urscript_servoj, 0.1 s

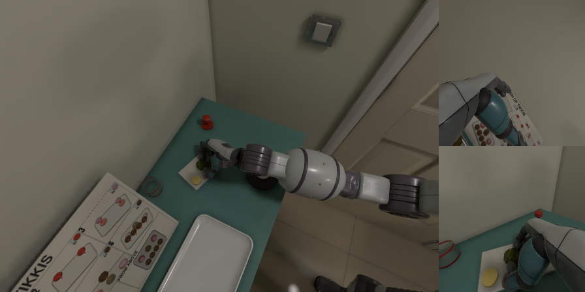R joints 29 12 -17 85 -4 -57 79, 828 -168 13, 44 42 -79, 69 -73 0, 23, tips 24 27 133, 25 88 135, 8 54 93. L joints -4 56 -2 102 38 16 103, 641 442 251, 60 -79 11, -78 -61 -14, 119, tips 21 13 152, 30 -130 154, 6 -130 154. Torso joints 568. Base. Camera 578 119 767, 26 -44 -86, -89 -45 -4
servoj([0.5101, 0.2026, -0.2956, 1.4826, -0.0778, -0.9944, 1.3866]) # right
rq_move(205) # right
set_thumb([0.024, 0.027, 0.133]) # right
set_index([0.025, 0.088, 0.135]) # right
set_middle([0.008, 0.054, 0.093]) # right
servoj([-0.0729, 0.9707, -0.0414, 1.7855, 0.6710, 0.2782, 1.7910]) # left
rq_move(0) # left
set_thumb([0.021, 0.013, 0.152]) # left
set_index([0.030, -0.130, 0.154]) # left
set_middle([0.006, -0.130, 0.154]) # left
set_torso([0.568])
set_base([0.000, 0.000, 0.0000])

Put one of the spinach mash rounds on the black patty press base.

rq_move(209) # right
set_thumb([0.024, 0.029, 0.133]) # right
set_index([0.025, 0.085, 0.135]) # right
set_middle([0.008, 0.054, 0.092]) # right
